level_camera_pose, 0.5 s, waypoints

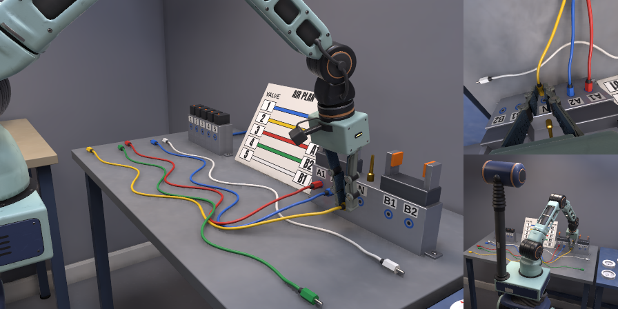R 225 351 794, 20 97 14, -54 0 84, 15. Base. Camera 422, 0 31 95, 100 0 0
R556588448520597514446500584015 B500500500

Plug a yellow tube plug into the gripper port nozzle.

R560588451521597514446499584000
